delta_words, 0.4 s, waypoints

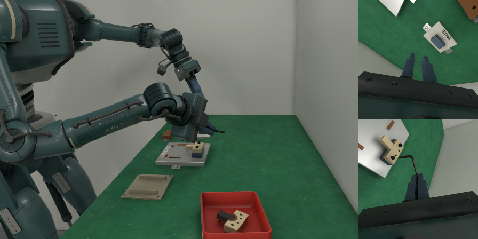R 70 234 863, 56 51 65, 33 -86 39, 3. L 59 192 1140, 41 91 -11, -26 23 94, 18. Base. Camera 336, -1 23 97, 100 4 0

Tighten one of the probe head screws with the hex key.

R right 1 down 6 tipaway 0 close 3
